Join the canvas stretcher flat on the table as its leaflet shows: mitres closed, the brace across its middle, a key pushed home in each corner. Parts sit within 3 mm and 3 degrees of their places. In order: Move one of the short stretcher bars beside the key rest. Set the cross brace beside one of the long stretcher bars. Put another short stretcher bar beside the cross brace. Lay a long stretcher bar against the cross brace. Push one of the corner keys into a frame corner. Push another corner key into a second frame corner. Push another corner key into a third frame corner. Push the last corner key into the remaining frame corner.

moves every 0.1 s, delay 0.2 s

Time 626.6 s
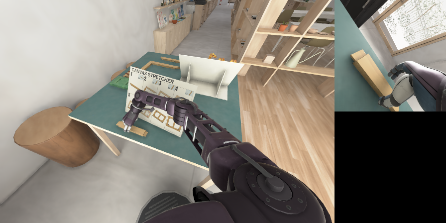C548 R444640341467594513462500407052t513507605i520572606m505572605r492534555l482532550e515584319 E476548

R500506499
hold
hold
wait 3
R500499498
hold
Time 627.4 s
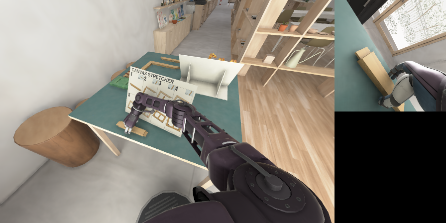C548 R444644341467594513462500408052t513507605i520572606m505572605r492534555l482532550e514586317 E476548

hold
hold
Rt501506500i498494500m498495500
Rt501513500i499496500m498497501
Rt500511500i500497501m498497501
Rt500510500i501497501m499497501
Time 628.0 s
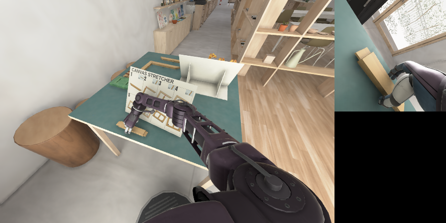C548 R444644341467594513462500407047t513510605i519569606m504570605r492534555l482532550e514586317 E476548

Rt501510500m499496501
Rt501510499i500495500m499496500
Rt501510499i500495500m500495500
Rt501512498m500494500
Rt500513498i500495500
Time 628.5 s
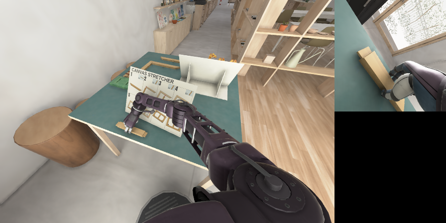C548 R444644341467593513462500407030t514523605i520566607m502566607r492534555l482532550e514586317 E476548

Rm500495499
Rt499513497
Rt498513497
hold
R499493499
R500482499
R500472499
R500469499e510484509
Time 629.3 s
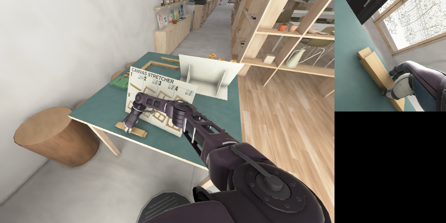C548 R444643341467594513462500407030t512525606i520567607m502567607r492534555l482532550e514585318 E476548

R500475499e507484507
R499486499
hold
hold
hold
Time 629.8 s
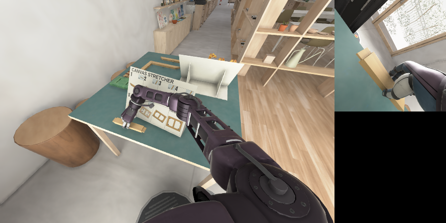C548 R444632341467593514462500408030t511525606i520567607m502567607r492534555l482532550e518580321 E476548

R514495493
R530490486
R542486482
R546484480
R547484479
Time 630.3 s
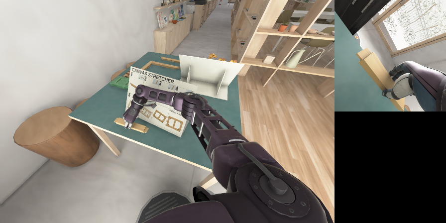C548 R450630339467594514462500408030t511525606i520567607m502567607r492534555l482532550e526580322 E476548

R548484478e556491494
R548484478e554488491
R548483478e551487488
R547484478e550487484
R548484478
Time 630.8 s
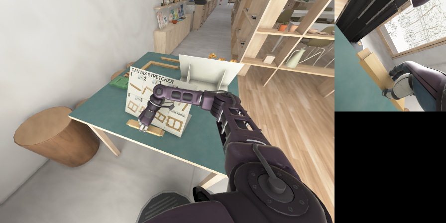C548 R473622329467593514462501408030t511525606i520567607m502567607r492534555l482532550e554576321 E476548

R548484479
R548484479
R545485480
R542486481
R536488484
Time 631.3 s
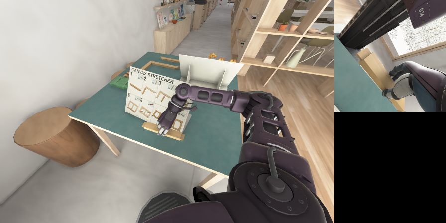C548 R496615320467593514462500408030t511525606i520567607m502567607r492534555l482532550e577569311 E476548

R529490487
R517494492
R506497496
hold
hold
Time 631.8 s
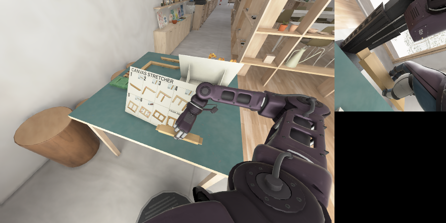C548 R512609313467593514462500408030t511525606i520567607m502567607r492534555l482532550e591563300 E476548

hold
hold
B497498502
B491494505
B485489508
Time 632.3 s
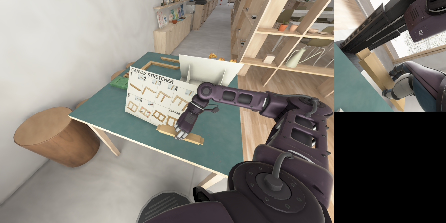C548 R513609313467593513462500407030t511525606i520567607m502567607r492534555l482532550e591563299 E476548

B478484511
B472480515
B467476518
B462472521
B458469523
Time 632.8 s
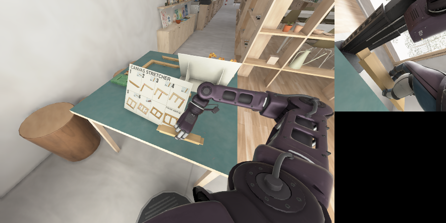C548 R513609313467593513462500407030t511525606i520567607m502567607r492534555l482532550e590563300 E476548

B455466525
B451463527
B447461529
B445460530
B444458531
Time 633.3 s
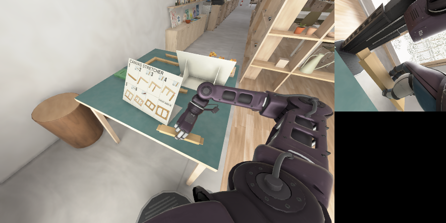C548 R513609313467594513462500408030t511525606i520567607m502567607r492534555l482532550e589563300 E476548

B443457531
R500500500 B443457531
B444458531
B444458531
B446460530
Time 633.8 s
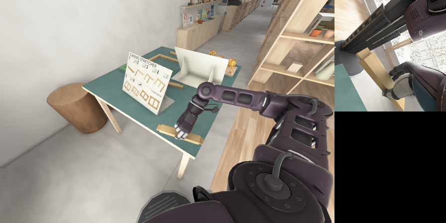C548 R513609313467593513462500407030t511525606i520567607m502567607r492534555l482532550e589563300 E476548

B448461529
B452464527
B455467525
B459470522
B464474519
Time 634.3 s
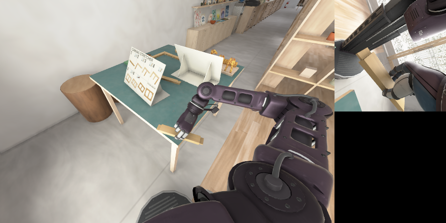C548 R513609313467593513462500408030t511525606i520567607m502567607r492534555l482532550e589563300 E476548

B469478517
B475482514
B481486510
B487491507
B494496503
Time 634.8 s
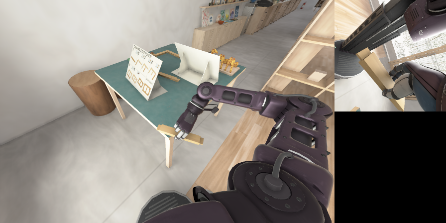C548 R512609313467593514462500407030t511525606i520567607m502567607r492534555l482532550e590563300 E476548

hold
hold
hold
hold
hold
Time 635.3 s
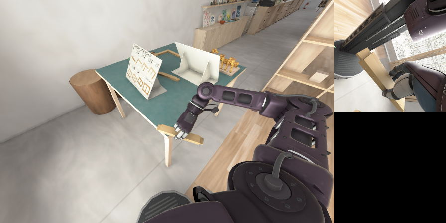C548 R513609313467593513462500407030t511525606i520567607m502567607r492534555l482532550e591563299 E476548

hold
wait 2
B500499500
B501496500
B502493500
B502491500
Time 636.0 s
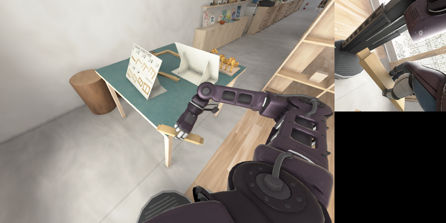C548 R513609313467593513462500407030t511525606i520567607m502567607r492534555l482532550e591563299 E476548

B502488500
B503485500
B504483500
B505481500
B505479501
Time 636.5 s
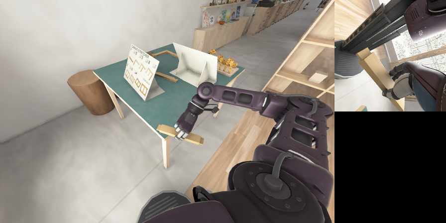C548 R513609313467593513462500408030t511525606i520567607m502567607r492534555l482532550e590563299 E476548

B505476501
B506473500
B507470500
B507469500
B507466501
